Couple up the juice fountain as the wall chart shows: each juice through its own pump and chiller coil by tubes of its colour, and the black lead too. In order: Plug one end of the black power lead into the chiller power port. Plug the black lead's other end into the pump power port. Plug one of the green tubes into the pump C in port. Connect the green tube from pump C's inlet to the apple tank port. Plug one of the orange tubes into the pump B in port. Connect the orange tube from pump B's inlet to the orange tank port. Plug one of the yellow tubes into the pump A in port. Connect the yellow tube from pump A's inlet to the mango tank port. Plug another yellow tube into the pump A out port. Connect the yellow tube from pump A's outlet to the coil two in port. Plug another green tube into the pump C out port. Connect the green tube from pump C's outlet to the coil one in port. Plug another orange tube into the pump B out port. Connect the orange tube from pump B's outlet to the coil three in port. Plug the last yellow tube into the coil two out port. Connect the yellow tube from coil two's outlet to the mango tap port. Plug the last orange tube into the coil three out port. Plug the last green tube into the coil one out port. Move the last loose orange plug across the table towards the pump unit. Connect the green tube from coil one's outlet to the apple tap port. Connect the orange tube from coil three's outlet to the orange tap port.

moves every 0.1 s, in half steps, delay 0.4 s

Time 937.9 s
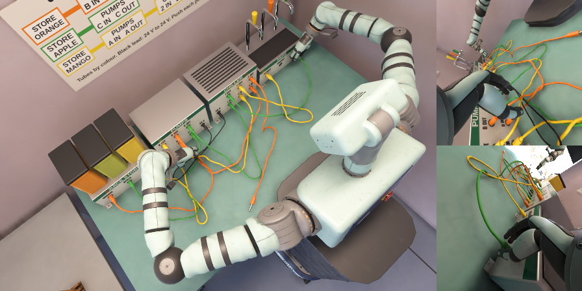C567 R561765462492599509423499437022t512521605i517556605m503556606e630708424 L448742337493599510423501437039t512487604i518435605m504435605e448703250

R477498415498464499500
R478498414498464499500
R478498414497462500500
R478498414497462500500
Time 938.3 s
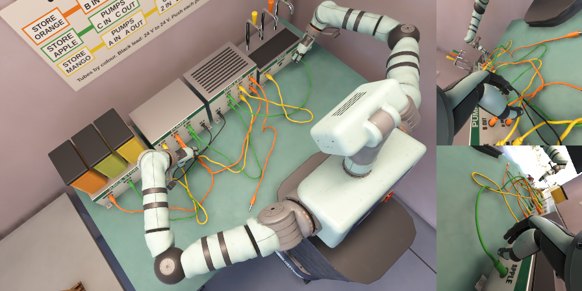C567 R560759454491599509429500429020t512523604i517556605m503555605e633704423 L448742337493599510422501437039t512487604i518435605m504435605e448703250

R478498414498462499500
R478498414498464499500e471504507
R478498414499464502500e468504507
R478498414499462502500
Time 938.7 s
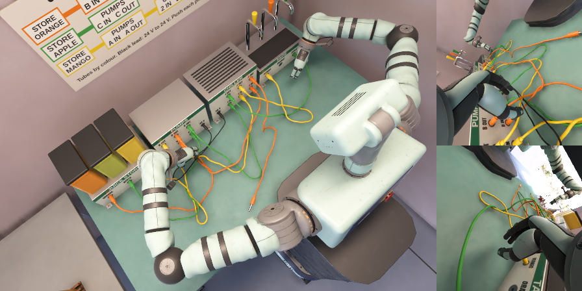C567 R554759434489599505454499411020t512523604i517555605m503555605e632705424 L448742337493599510422501437039t512487604i518435605m504435605e448703250

R480498415498462499500
R479498417498464499500
R477498415498464499500
R480498415500464500500
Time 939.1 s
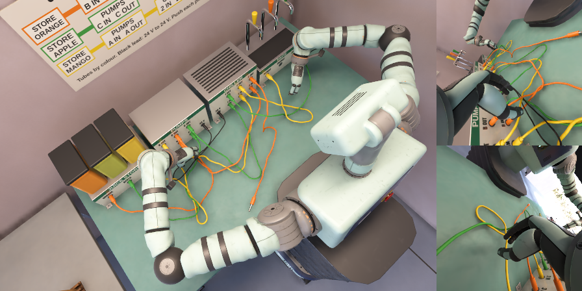C567 R549759414489599502481499402020t512523604i517555605m503555605e626706425 L448742337493599510422501437039t512487604i518435605m504435605e448703250

R479496417499464502500
R479496417497464500500
R480496415500464500500
R480498415500464500500
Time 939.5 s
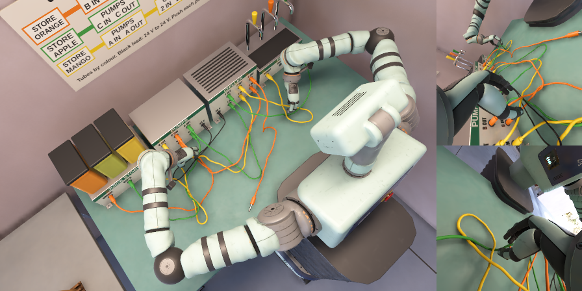C567 R544759395490599498510499400020t512523604i517555605m503555605e615709426 L448742337493599510422501437039t512487604i518435605m504435605e448703250

R479498417500466500500
R479498417500466500500
R479496417499464502500
R479498417499464502500
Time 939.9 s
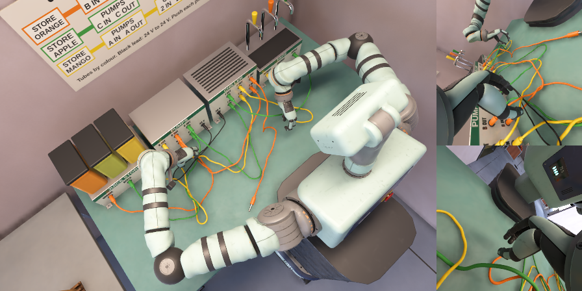C567 R540759379491599495534499406020t512523604i517555605m503555605e598712425 L448742337493599510422501437039t512487604i518435605m504435605e448703250

R480498415500464500500
R480496415500464500500
R479496417499466502500
R480498418499466502500
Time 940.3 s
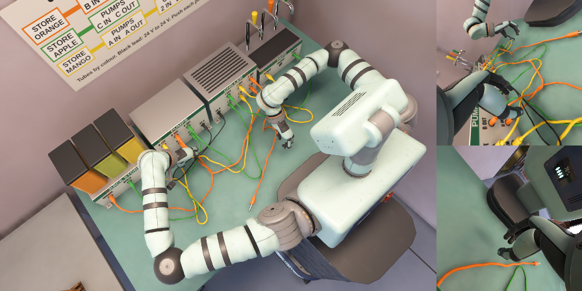C567 R534759360493600494558499419020t512523604i517555605m503555605e579714419 L448742337493599510422501437039t512487604i518435605m504435605e448703250

R482500425500468500500
R486504433500472500500
R491510455499480502500
R497514479
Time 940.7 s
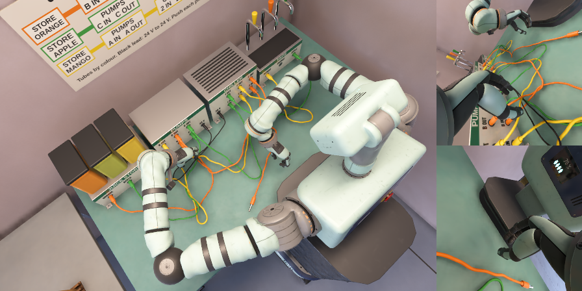C567 R529759339495600492581499441020t512523604i517555605m503555605e559714406 L448742337493599510422501437039t512487604i518435605m504435605e448703250

R501508493500498503500
hold
R503498500
hold
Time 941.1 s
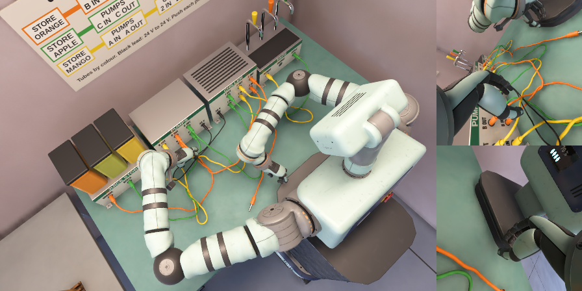C567 R525761325498600491591498459020t512523604i517555605m503555605e547714392 L448742337493599510422501437039t512487604i518435605m504435605e448703250

hold
hold
R503498503
R505498504
hold
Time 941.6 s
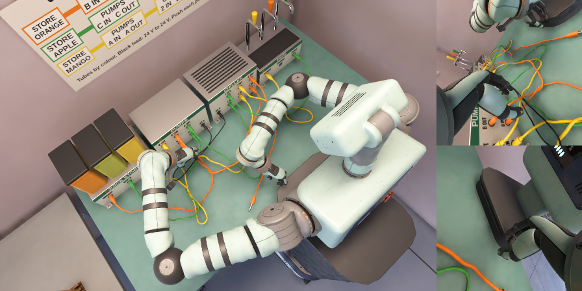C567 R525763323497600491592499461020t512523604i517555605m503555605e546715391 L448742337493599510422501437039t512487604i518435605m504435605e448703250

R503498500
hold
hold
B500504500
B501517500
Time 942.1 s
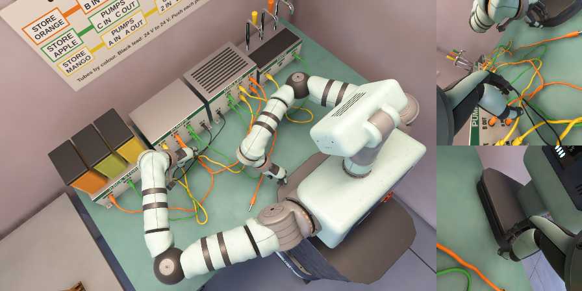C567 R525763324497600491592499461020t512523604i517555605m503555605e547715391 L448742337493599510422501437039t512487604i518435605m504435605e448703250

B501532500
B501543500
B501546500
B501541500
B501529501
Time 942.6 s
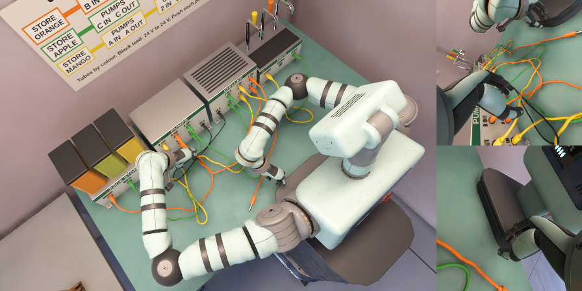C567 R522762322496599491592500461020t512523604i517555605m503555605e544715389 L445741335493599509422500437039t512487604i518435605m504435605e445703248

B500513501
hold
hold
hold
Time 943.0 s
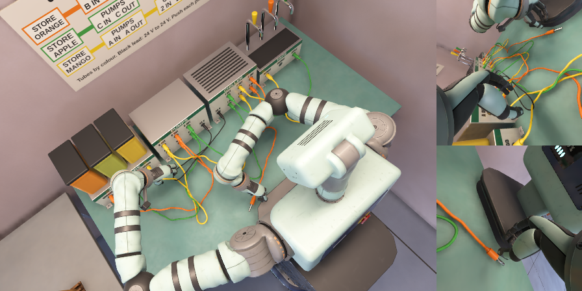C567 R506763309498600491592499461020t512523604i517555605m503555605e529715377 L429742322494599510423502437039t512487604i518435605m504435605e431703236

hold
hold
hold
hold
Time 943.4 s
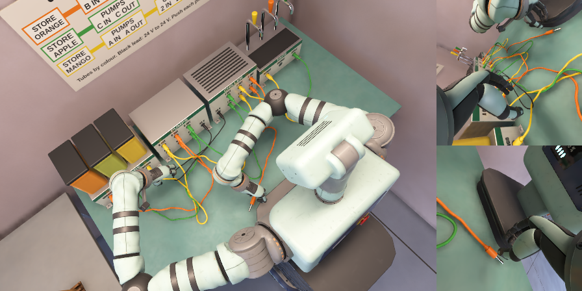C567 R506762308497600491592499461020t512523604i517555605m503555605e527715376 L429742321493599510423501437039t512487604i518435605m504435605e428703234

hold
hold
R500506500
R502516501
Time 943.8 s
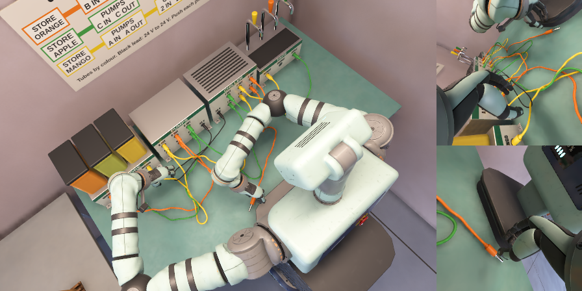C567 R505763308497600491592499461020t512523604i517555605m503555605e527715375 L428742321493599510423501437039t512487604i518435605m504435605e428703234

R503528503
R503536503499498502500
R502538501
R502536501
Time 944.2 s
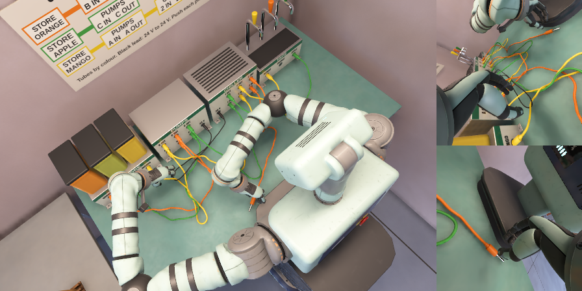C567 R505764308497600491592499461020t512523604i517555605m503555605e527716375 L428742321493599510423501437039t512487604i518435605m504435605e428703234

R503526500
R503514500
hold
hold
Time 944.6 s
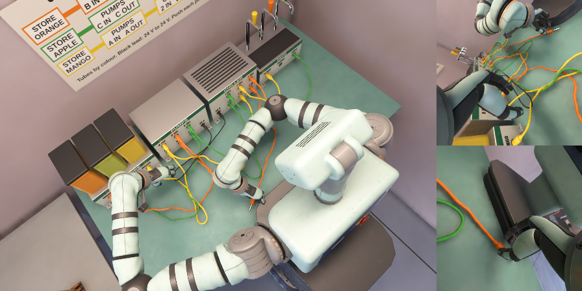C567 R505773308497599490592499462020t512523604i517555605m503555605e528721374 L428742321493599510423501437039t512487604i518435605m504435605e428703234

hold
Rt500505500i500496500m500495500
hold
Rt500505500i500495500m500495500
Ri500495500
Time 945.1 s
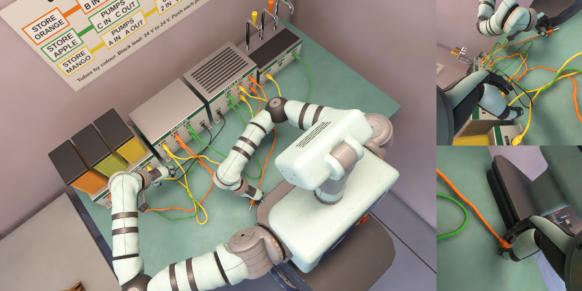C567 R505776309497600491592499462020t512523604i517555605m503555605e529724374 L428742321493599510423501437039t512487604i518435605m504435605e428703234

Rt500500499i500495500m501500500
Rt501505499i500497499m500498499
Rt501512496i500493497m500496498
Rt502519493i500490495m500493497
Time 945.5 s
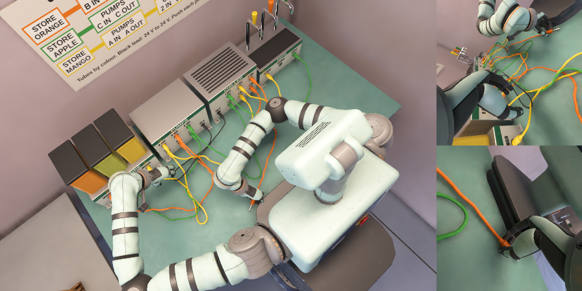C567 R505775308497600491592499462013t512526605i517552606m503551606e529724374 L428742321493599510423501437039t512487604i518435605m504435605e428703234

Rt502520493i499489495
Ri499489496
hold
Rt502518493
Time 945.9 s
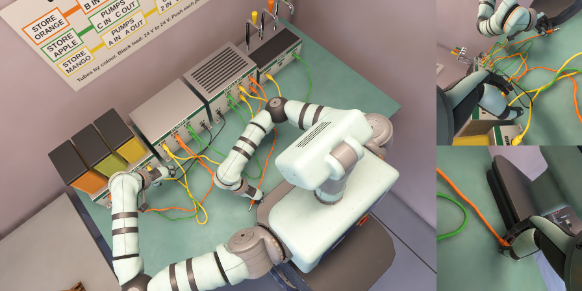C567 R505775309497600491592499462011t513527604i518550605m503551605e529724374 L428742321493599510423501437039t512487604i518435605m504435605e428703234

R501492498
R501480498
R503456500
R503432503
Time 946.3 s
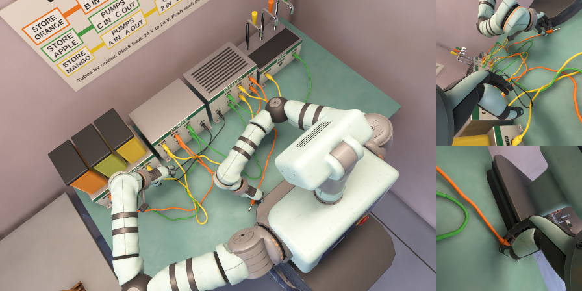C567 R505776309497599491592499462009t513528604i517551605m503550605e529724374 L428742321493599510423501437039t512487604i518435605m504435605e428703234

R511430525
R522446558
R532466582
R535480595
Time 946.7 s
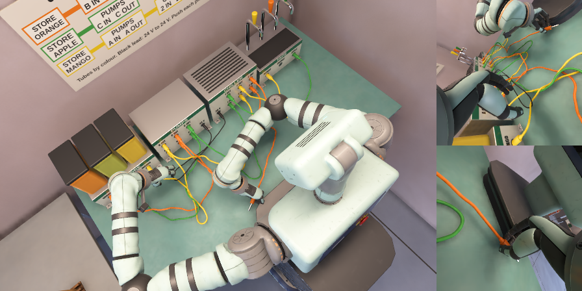C567 R505771308497599491592499462009t513529604i517551605m503550605e528721374 L428742321493599510423501437039t512487604i518435605m504435605e428703234

R537488599
R537490599500502497500
R535494592500510497500t500517494i500488495m501493497
R532496582501522498500
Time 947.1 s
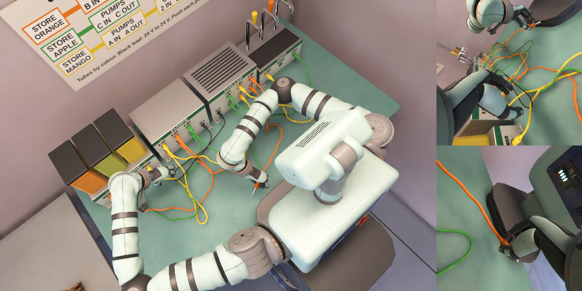C567 R509759320496599490592500462009t513529604i517551605m503550605e533712385 L428742321493599510423501437039t512487604i518435605m504435605e428703234

R530498573501532498500
R527498564501536498500
R524498562501536498500
R524498562501536498500
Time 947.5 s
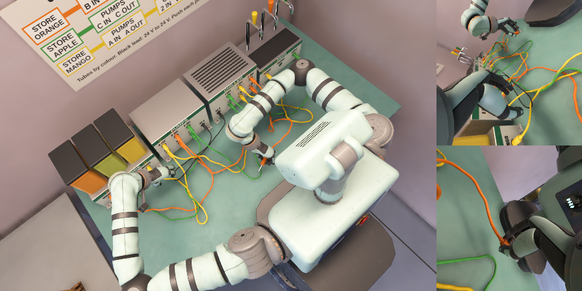C567 R517757343496599490590499456009t513528604i518551605m504550605e549708399 L428742321493599510423501437039t512487604i518435605m504435605e428703234

R525500560500536500500
R523498559500534500500
R523498559501534498500
R523498559501536498500
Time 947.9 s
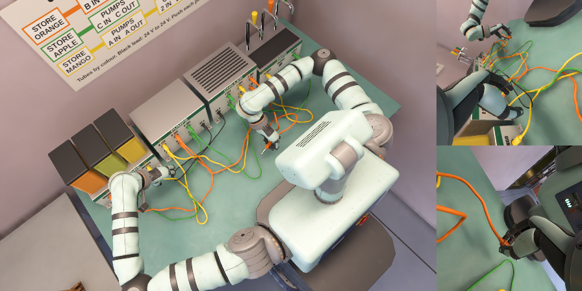C567 R522757358494599492574499433010t513528604i518550605m504550605e567707407 L428742321493599510423501437039t512487604i518435605m504435605e428703234

R523498559502536501500t502518493i499490496
R524498562502536501500
R524498562500536500500
R523498559500534500500
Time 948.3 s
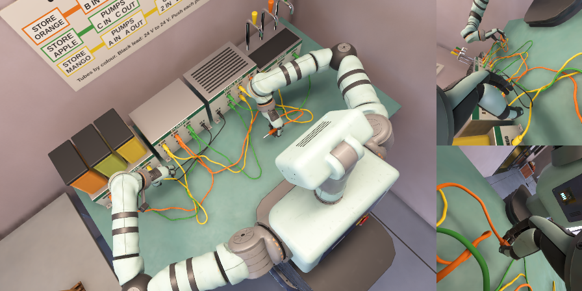C567 R527757372492599494553499415010t513528604i518550605m504550605e583706411 L428742321493599510423501437039t512487604i518435605m504435605e428703234

R522498558500534500500
R523498559501536498500
R523498559503536500500
R522498558502536501500
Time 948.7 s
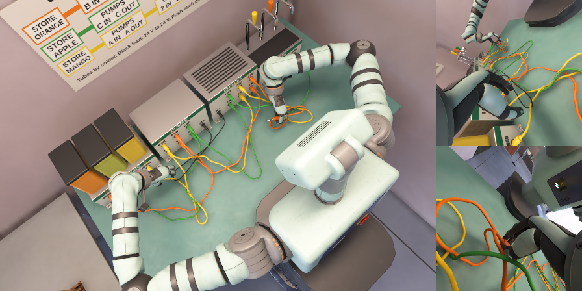C567 R532757386490599496527499404009t513528604i518551605m504550605e597704411 L428742321493599510423501437039t512487604i518435605m504435605e428703234

R522496561500536500500
R522496561500536500500
R523498559502536501500
R523498559502536501500
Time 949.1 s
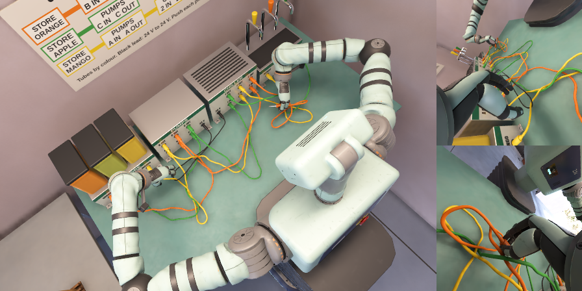C567 R537757399490599499500499400009t513528604i518551605m504550605e607703409 L428742321493599510423501437039t512487604i518435605m504435605e428703234

R523498559500536500500
R523498559500536500500
R522498561503536500500
R522498561503536500500
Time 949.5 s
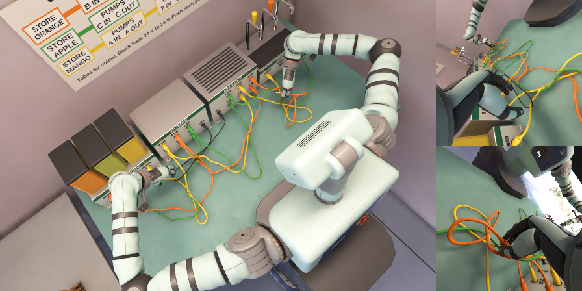C567 R541757413490599502472499404009t513529604i518550605m504551605e614701407 L428742321493599510423501437039t512487604i518435605m504435605e428703234

R523498559500536500500
R522498558500536500500
R517510554503534500500
R512530547503526500500
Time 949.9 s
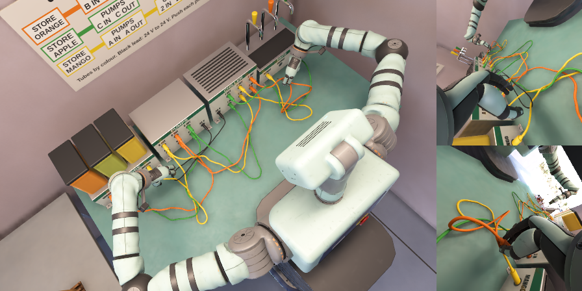C567 R546757427491599505446499416010t512529604i518550605m504551605e618700406 L428742321493599510423501437039t512487604i518435605m504435605e428703234

R507538532502516501500
R501534514502508501500e493512502
R499522504
hold
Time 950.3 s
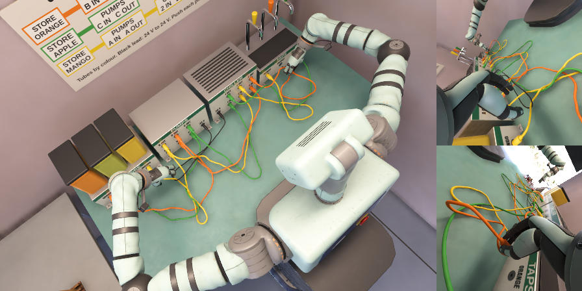C567 R550759440492599507426499433010t512529604i518550605m504551605e620701405 L428742321493599510423501437039t512487604i518435605m504435605e428703234

hold
hold
hold
hold
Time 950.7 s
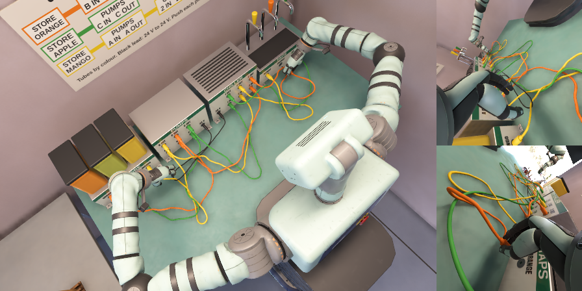C567 R550766443492599507422499437010t512529604i518550605m504551605e618704406 L428742321493599510423501437039t512487604i518435605m504435605e428703234

hold
R500498497
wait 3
R502496501505502504500
R499496507510502506500
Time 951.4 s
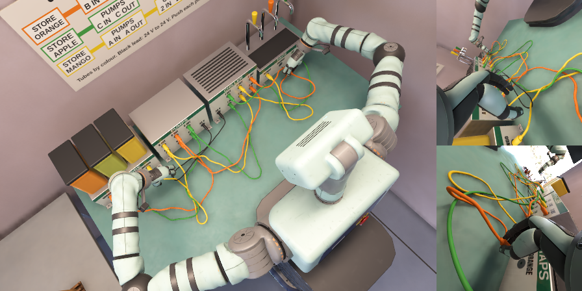C567 R550766443492599508423499437010t512529604i518550605m504551605e618704406 L428742321493599510423501437039t512487604i518435605m504435605e428703234

R494498510509502508500
R491498514506502505500
R490498515
R488498514502500501500
hold
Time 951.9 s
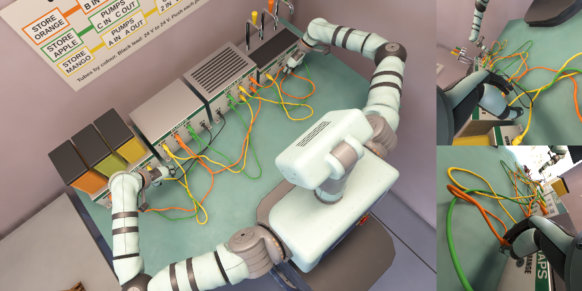C567 R550766444490599512422500437010t512529604i518550605m504551605e619704405 L428742321493599510423501437039t512487604i518435605m504435605e428703234

hold
hold
R500498500
Rt503522491i499486495m500491497
